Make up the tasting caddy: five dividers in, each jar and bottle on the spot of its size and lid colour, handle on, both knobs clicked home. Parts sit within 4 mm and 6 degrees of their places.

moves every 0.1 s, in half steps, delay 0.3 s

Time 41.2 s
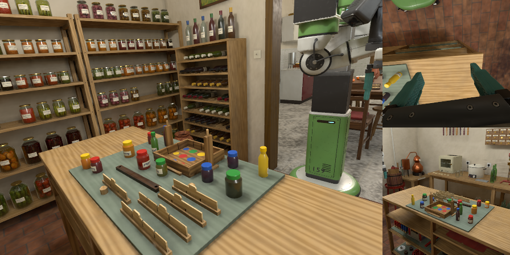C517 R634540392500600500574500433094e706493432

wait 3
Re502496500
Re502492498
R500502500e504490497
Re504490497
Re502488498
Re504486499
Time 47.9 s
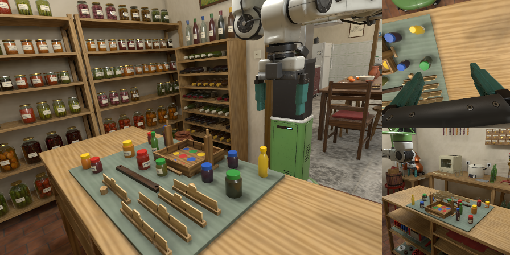C517 R558540388500600500568500427094e635475419

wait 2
Re498522500
Re503540503
Re501544504
R496492499500500500460e496534499
R485476497500502500460
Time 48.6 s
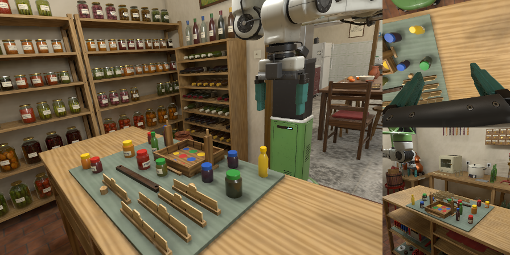C517 R558540388500600500568500427094e635479419

R462476495500510500460
R432482490500524500500
R406492486500540500460e420510431
R393500485500552500460e409532431
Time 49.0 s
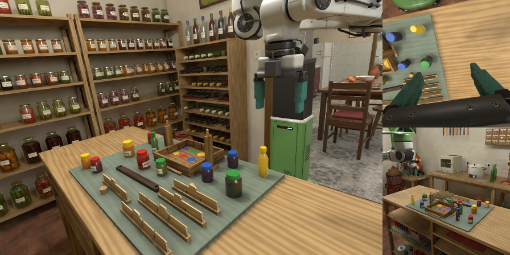C517 R556537388500600500567500426094e632482416

R391506485500560500460e403534437
R393510485498566500460e402520445
R397512484498568500466e406504453
R400516485500568500500e406500459
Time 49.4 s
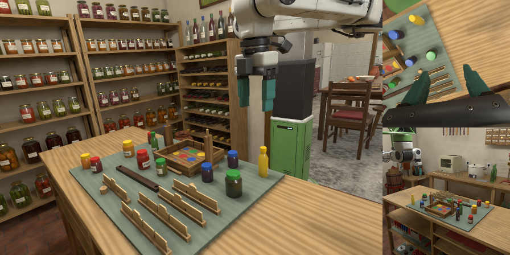C517 R536536385500600501541501409058e613486402

R402520487500568500500e405498465
R402526485498568500500e409502472
R402532485499566502500e409506479
R402542485500562502500e408512485
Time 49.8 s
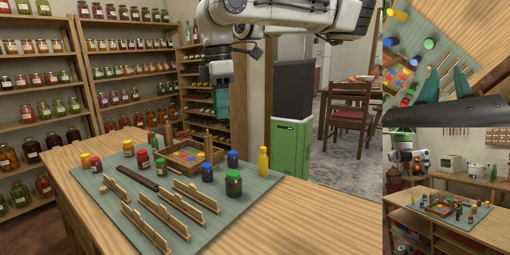C517 R514539382501600501492501400022e593487393

R404552486500556500500e407518491
R410562487498548500500e412536501
R423576488499536502500e421544507
R436588489499526502500
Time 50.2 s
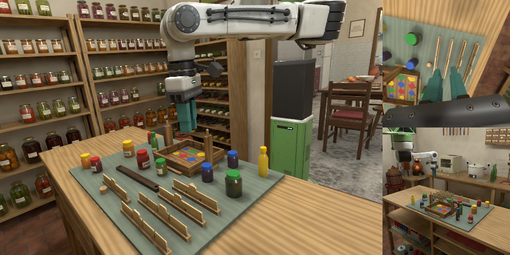C517 R493547378500600501447501415020e572489390

R451594491498516500500
R466594496498508500500
R483582496
R495560497
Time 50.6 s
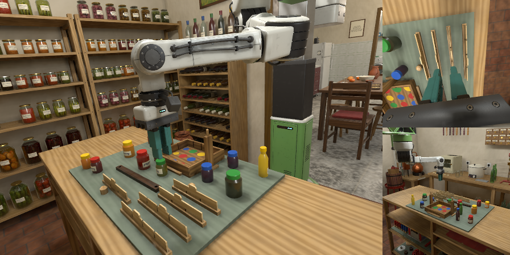C517 R477564376500600500428501431020e556499392

R500534500
R500514500
hold
hold
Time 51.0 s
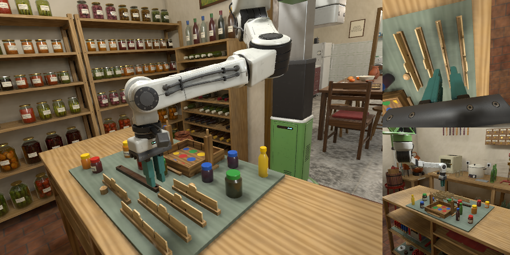C517 R474579375500600500426500432020e553506394

hold
hold
R502512501
R504526501e501508504
R506548501e498518509
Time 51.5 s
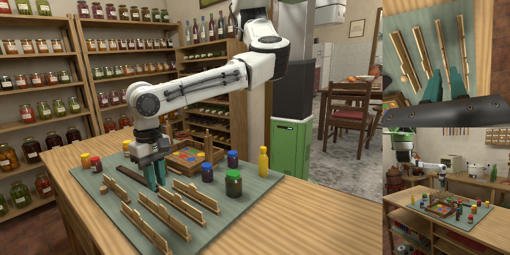C517 R474580375500600500426500432020e553506395

R506564501e495528514
R505572503e492534516
R500564502500502502500e489530515
R500548502
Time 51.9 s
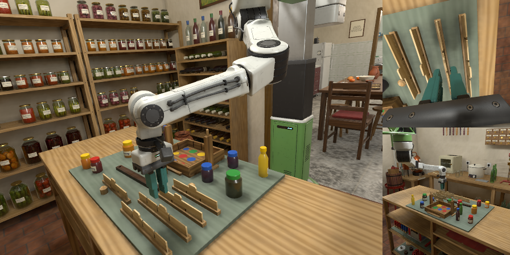C517 R475589375500600500427500432020e552510396

R500530500500500500500
R500514500
hold
hold
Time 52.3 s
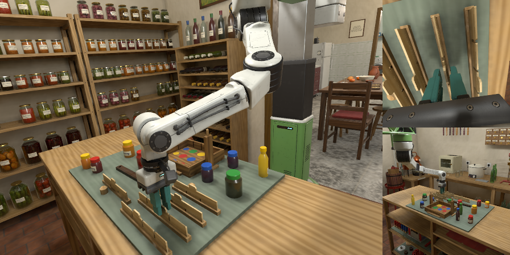C517 R475600376500600500426500433020e550515399

R500498500500500500480
hold
hold
hold
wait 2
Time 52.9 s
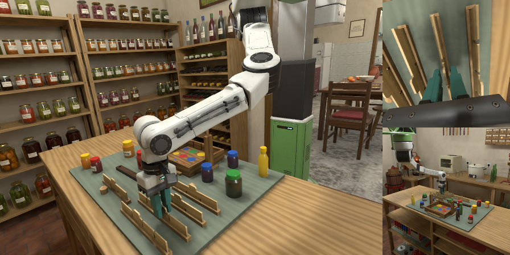C517 R475601375500600500426500433020e550515399

hold
hold
R500480502
R502458508
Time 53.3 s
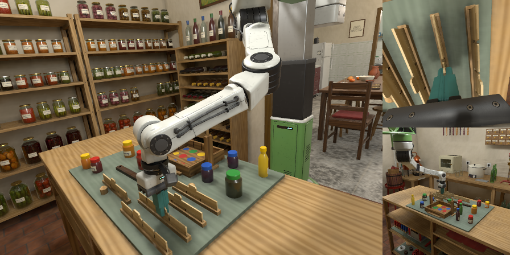C517 R475601375500600500426500433003e550515399

R507436529
R510428557
R513434581500500498500e536476485
R517450597e528482489
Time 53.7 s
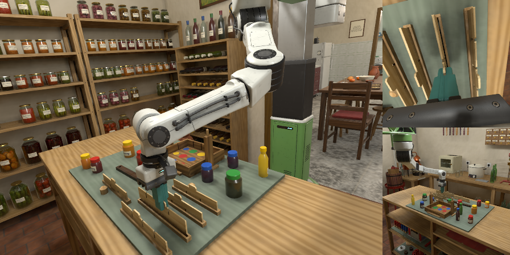C517 R476593378500600500426500432003e553512397

R517464607500500498500
R518474611
R519480613500500498500
R519486613
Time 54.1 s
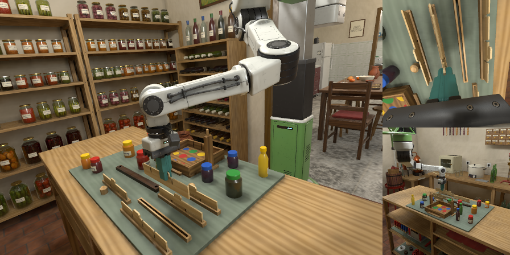C517 R479582397500600499426499432003e560509395

R519490613500500498500e487510505
R517492613
R519494613500500498500
R519498613
